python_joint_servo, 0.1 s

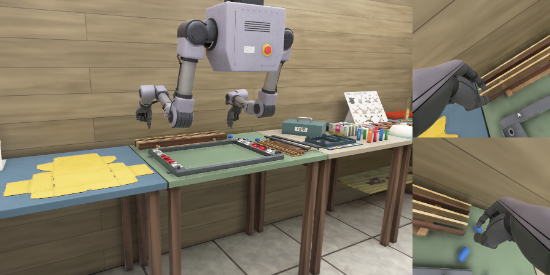R joints 10 0 91 -5 -67 19, 539 -280 100, -2 11 -99, 96 -28 -5, 4, tips 15 33 124, 22 60 125, 5 43 74, -11 40 66, -27 38 60. L joints 3 6 109 10 -72 4, 502 277 150, 4 -11 -99, -100 0 -4, 4, tips 15 -33 124, 22 -60 125, 5 -44 74, -11 -40 66, -27 -38 60. Torso joints 731. Base. Camera -1124 770 462, 86 -45 -22, -46 -89 0
right.servo_j([0.175, 0.000, 1.594, -0.092, -1.169, 0.332])
right.gripper.move(0.004)
right.move_thumb(0.015, 0.033, 0.124)
right.move_index(0.022, 0.060, 0.125)
right.move_middle(0.005, 0.043, 0.074)
right.move_ring(-0.011, 0.040, 0.066)
right.move_little(-0.027, 0.038, 0.060)
left.servo_j([0.051, 0.102, 1.905, 0.176, -1.262, 0.071])
left.gripper.move(0.004)
left.move_thumb(0.015, -0.033, 0.124)
left.move_index(0.022, -0.060, 0.125)
left.move_middle(0.005, -0.044, 0.074)
left.move_ring(-0.011, -0.040, 0.066)
left.move_little(-0.027, -0.038, 0.060)
torso.move(0.731)
base.move(0.000, 0.000, 0.000)

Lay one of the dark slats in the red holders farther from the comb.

right.servo_j([0.155, -0.048, 1.596, -0.014, -1.070, 0.181])
right.move_index(0.021, 0.061, 0.125)
right.move_middle(0.005, 0.044, 0.075)
right.move_ring(-0.011, 0.040, 0.067)
left.servo_j([0.089, 0.077, 1.744, 0.191, -1.116, 0.044])
left.gripper.move(0.005)
left.move_index(0.022, -0.061, 0.126)
left.move_middle(0.005, -0.043, 0.075)
left.move_ring(-0.011, -0.041, 0.066)
